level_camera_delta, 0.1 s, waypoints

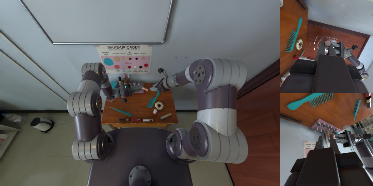R 97 588 422, -52 79 31, -59 -7 -80, 23. L 4 616 442, 96 2 26, 1 -100 4, 15. Base. Head 0 57. Camera 1551, 0 84 54, 100 0 0

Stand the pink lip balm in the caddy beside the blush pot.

R596523521485542486501 L460511521539518533485 B500500500 E501500
